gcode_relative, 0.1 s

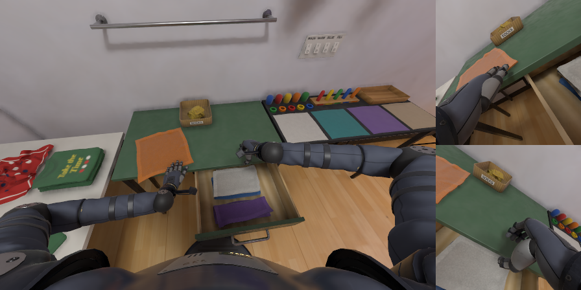R 504 -122 883, 3 14 -99, 99 15 5, 48, tips 15 15 124, 21 78 126, 4 78 125, -12 78 121, -27 81 110. L 422 177 777, 19 -7 -98, -97 -18 -18, 30, tips 55 -104 75, 27 -143 97, 4 -154 102, -18 -145 97, -39 -121 87. Base. Head 0 52. Camera 125 -1 1457, 62 0 -79, 0 -100 0

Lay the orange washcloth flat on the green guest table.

T1 G91 G1 X3.1 Y10.5 Z-0.2 A0.0 B0.0 C0.3 S50.3
T2 G91 G1 X0.4 Y3.3 Z11.9 A-0.3 B0.6 C0.5 S30.4
